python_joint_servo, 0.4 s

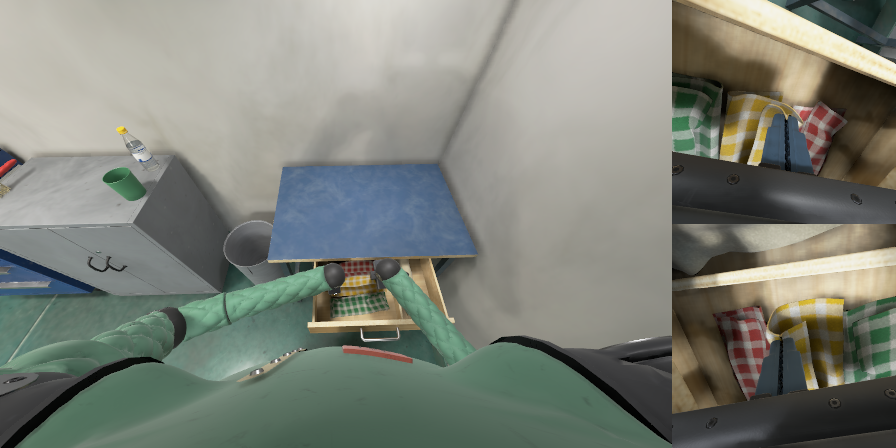R joints -11 24 -25 110 8 -75 -63, 511 -205 715, 29 0 -96, -95 -9 -29, 2. L joints 23 27 -76 104 13 -79 -10, 499 -10 715, 28 -1 -96, 96 9 28, 2. Torso joints 906. Base. Camera 131 -5 1655, 58 -3 -81, -5 -100 0
right.servo_j([-0.185, 0.419, -0.441, 1.920, 0.136, -1.306, -1.106])
right.gripper.move(0.002)
left.servo_j([0.396, 0.473, -1.322, 1.822, 0.223, -1.382, -0.180])
left.gripper.move(0.002)
torso.move(0.906)
base.move(0.000, 0.000, 0.000)

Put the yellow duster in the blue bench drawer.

right.servo_j([-0.166, 0.417, -0.446, 1.898, 0.183, -1.378, -1.119])
right.gripper.move(0.001)
left.servo_j([0.397, 0.466, -1.313, 1.803, 0.310, -1.404, -0.213])
left.gripper.move(0.000)
